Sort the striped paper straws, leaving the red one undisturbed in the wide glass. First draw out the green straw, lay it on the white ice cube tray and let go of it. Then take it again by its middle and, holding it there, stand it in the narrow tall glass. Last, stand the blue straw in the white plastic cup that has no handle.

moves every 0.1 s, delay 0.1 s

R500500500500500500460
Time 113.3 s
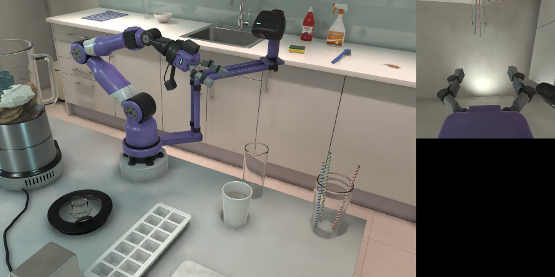C531 R510586460584539461540506591082

R503499498500500501460
R509498496500500501460
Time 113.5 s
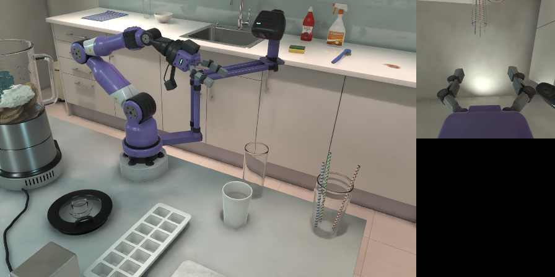C531 R510586460584539461540506592082

R518498492501499502500
R527499487501499504500
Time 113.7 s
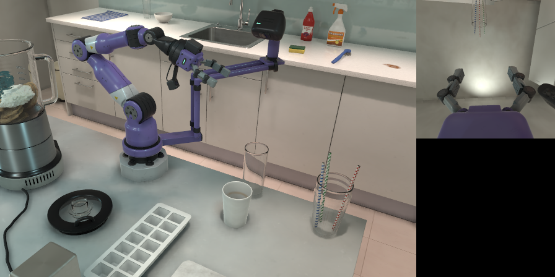C531 R513586458583540462539506592082

R536503482500498505460
R544508477500498506467
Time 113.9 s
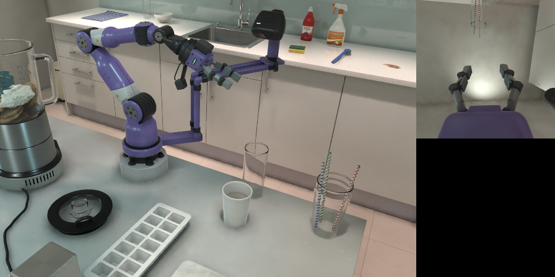C531 R520586455582544463538507592047

R547514475501498506500
R548520476501498505500
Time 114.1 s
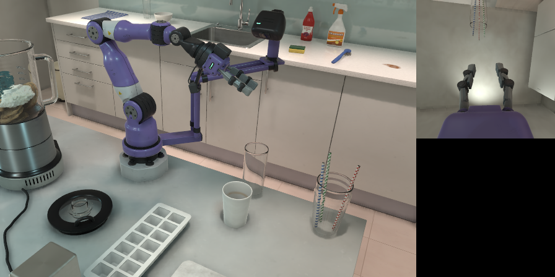C531 R530588449580549465536508593042

R546526477501498505500
R543532478501498505500
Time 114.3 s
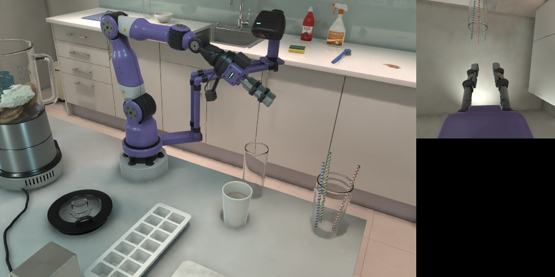C531 R541593444578553466534508593028

R540535480500498504500
R537536482500499503500
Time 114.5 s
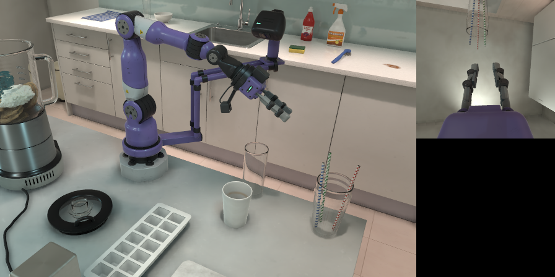C531 R550601439576556468533509594028

R531532485500499502500
R525527489500499502500
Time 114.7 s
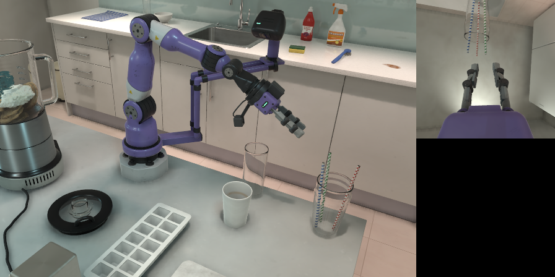C531 R558609435575558469532509594028

R518520492
R512512495
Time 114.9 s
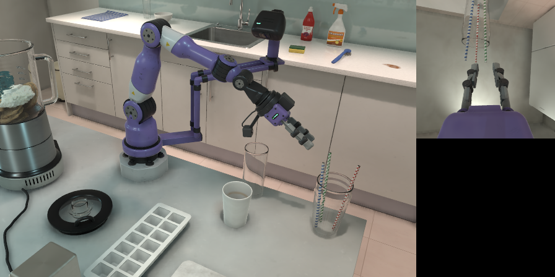C531 R563614433574560470531510595028

R506506498
hold
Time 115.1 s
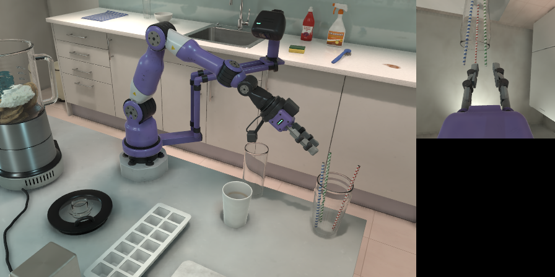C531 R565616432575559470531510595028

hold
R501500499
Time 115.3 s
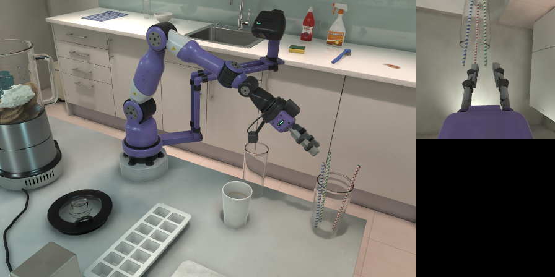C531 R565616432575559470531510595028

R502502499
R504504499
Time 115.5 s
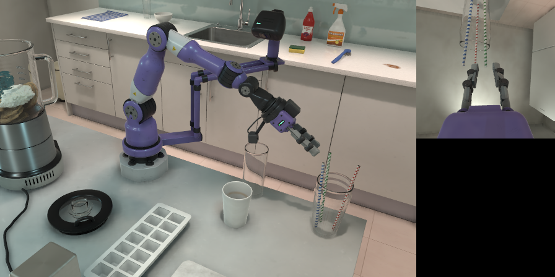C531 R566617431575559469531510595028

R508506497
R511508495
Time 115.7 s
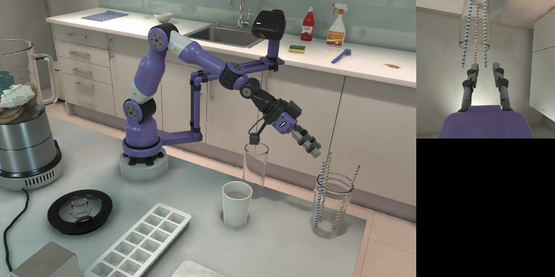C531 R567618431575559469531510595028

R511508495
R511508495
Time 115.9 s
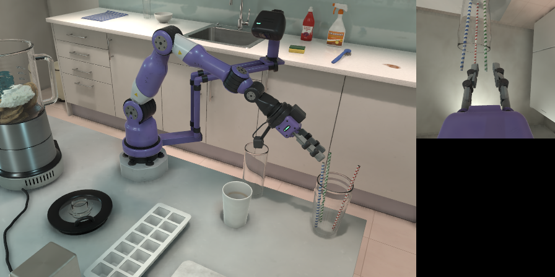C531 R569620430575559469531510595028

R508506496
R505504498501500500500
